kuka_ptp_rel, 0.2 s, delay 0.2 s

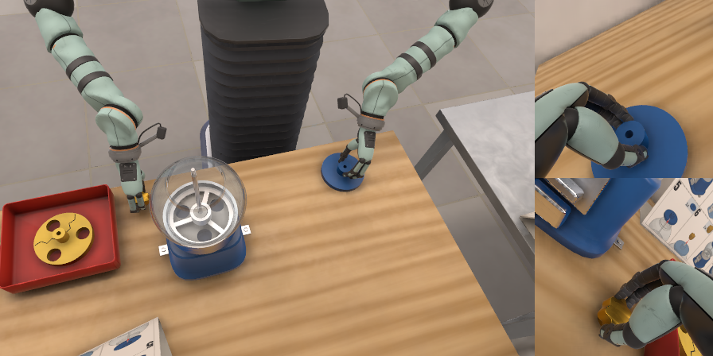R joints 13 52 -38 95 33 -52 64, 438 -330 21, 0 0 -100, 100 -4 0, 29, tips 13 17 105, 18 58 105, 4 58 105. L joints 31 54 -72 104 12 -45 118, 408 172 31, 5 -40 -92, -99 -11 0, 28, tips 13 -18 105, 18 -58 105, 4 -58 105. Torso joints 316. Camera 862 -159 825, -48 14 -86, 15 99 8

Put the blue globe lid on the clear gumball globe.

R: GRIP(13.9)
L: PTP_REL {A1 1.86, A2 1.87, A3 0.36, A4 3.94, A5 4.19, A6 -2.79, A7 -0.84}
L: GRIP(10.7)
L: SET_middle({middle_x -0.1, middle_y 1.3, middle_z 0.3})
